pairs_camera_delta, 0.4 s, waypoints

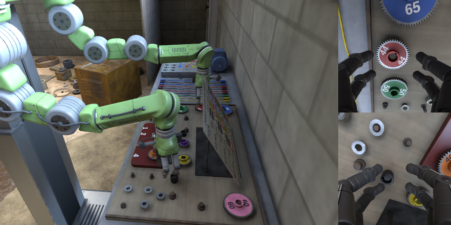R -6 191 805, 4 85 53, -31 -49 81, 37, tips 18 -26 147, 18 26 146, -18 26 146, -18 -26 146. L 165 -62 1199, 3 85 52, -5 52 -85, 67, tips 18 41 146, 18 -42 147, -18 -41 146, -18 41 146. Base. Camera 656, -4 -85 -53

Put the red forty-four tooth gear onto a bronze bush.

R: position x=-1 y=+1 z=-1 rotation rx=+0.1 ry=+0.0 rz=+0.0 grip=+1 thumb thumb_x=+0 thumb_y=+0 thumb_z=+0 index index_x=+0 index_y=+0 index_z=+0 middle middle_x=+0 middle_y=+0 middle_z=+0 ring ring_x=+0 ring_y=+0 ring_z=+0 | L: position x=+4 y=-1 z=+4 rotation rx=+0.3 ry=+3.4 rz=+1.4 grip=-1 thumb thumb_x=+0 thumb_y=+0 thumb_z=+0 index index_x=+0 index_y=+0 index_z=+0 middle middle_x=+0 middle_y=+0 middle_z=+0 ring ring_x=+0 ring_y=+0 ring_z=+0 | base forward=+0 left=+0 turn_left=+0.0
